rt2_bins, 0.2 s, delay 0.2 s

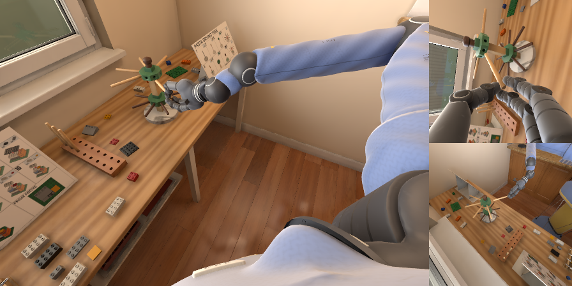R 753 -126 243, 77 41 -49, -34 -39 -86, 0, tips 0 -10 176, 15 14 178, -15 2 175. Base. Camera 126 -38 687, 59 -26 -76, -40 -91 0

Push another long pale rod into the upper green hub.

0 128 128 128 128 128 128 255 128 128 128 128 128 128 128 128 128 128 128 128
